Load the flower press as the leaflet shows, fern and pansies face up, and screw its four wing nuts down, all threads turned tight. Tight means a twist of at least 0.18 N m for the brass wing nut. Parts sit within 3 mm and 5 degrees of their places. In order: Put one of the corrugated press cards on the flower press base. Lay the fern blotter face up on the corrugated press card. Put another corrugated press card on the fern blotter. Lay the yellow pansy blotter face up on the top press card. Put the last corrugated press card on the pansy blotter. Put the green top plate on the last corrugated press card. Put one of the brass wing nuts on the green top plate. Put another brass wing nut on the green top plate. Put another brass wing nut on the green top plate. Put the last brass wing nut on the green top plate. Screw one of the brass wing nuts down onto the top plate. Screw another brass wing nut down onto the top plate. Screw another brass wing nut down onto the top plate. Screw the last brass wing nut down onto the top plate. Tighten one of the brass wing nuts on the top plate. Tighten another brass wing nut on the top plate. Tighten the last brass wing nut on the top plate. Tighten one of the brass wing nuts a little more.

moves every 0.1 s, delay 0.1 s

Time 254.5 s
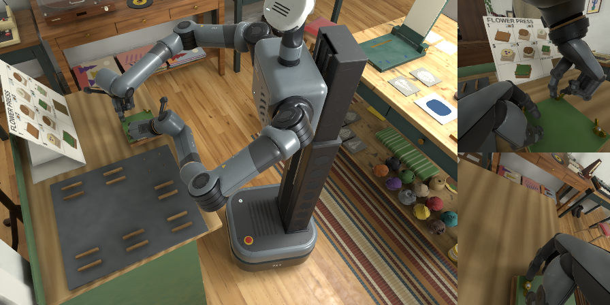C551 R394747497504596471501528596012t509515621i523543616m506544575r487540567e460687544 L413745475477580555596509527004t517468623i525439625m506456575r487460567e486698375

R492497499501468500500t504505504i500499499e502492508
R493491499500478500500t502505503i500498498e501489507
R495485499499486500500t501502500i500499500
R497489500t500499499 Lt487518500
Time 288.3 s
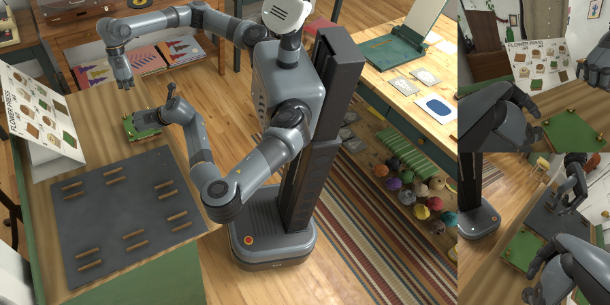C551 R404717510487596526533529410008t514518622i523542615m506544575r487540567e471677566 L425717461478582553596508527005t516468623i525439625m506456575r487460567e496681358

hold
hold
hold
hold
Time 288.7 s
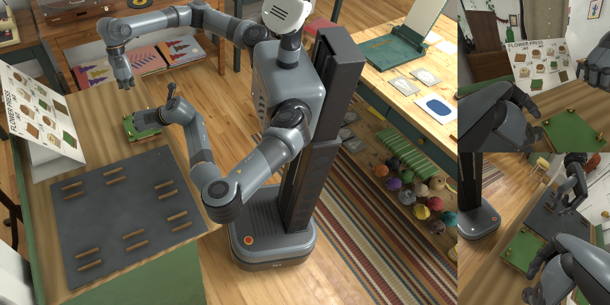C551 R404717510486596526533529410008t514518622i523542615m506544575r487540567e471677566 L426717460478582553596508527005t516468623i525439625m506456575r487460567e496681358

hold
hold
hold
hold
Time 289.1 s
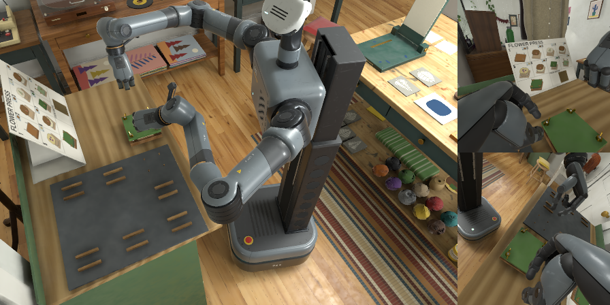C551 R404717510486596526533529410008t514518622i523542615m506544575r487540567e471677566 L426717460478582553596508527005t516468623i525439625m506456575r487460567e496681358

done
